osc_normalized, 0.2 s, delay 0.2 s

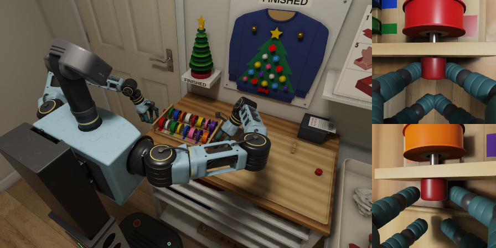R 466 -251 37, -32 36 -88, 94 4 -33, 27, tips 19 -21 131, 19 22 131, -19 15 128, -19 -15 129. L 453 126 37, 17 -35 -92, -98 -4 -17, 17, tips 19 16 130, 19 -17 131, -19 -5 130, -19 5 130. Base. Camera -218 -510 802, 63 40 -66, 51 -86 -4

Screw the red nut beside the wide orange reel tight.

[-0.002, 0.006, 0.001, 0.001, -0.139, 0.003, 0.69, 0.000, 0.000, 0.000, 0.000, -0.006, 0.000, 0.000, 0.007, 0.006, 0.000, 0.000, 0.000, -0.001, -0.006, 0.008, -0.012, 0.224, -0.001, 0.97, 0.000, 0.000, 0.000, 0.000, 0.000, 0.000, 0.000, 0.000, 0.000, 0.000, 0.000, 0.000, 0.000, 0.000, 0.000]
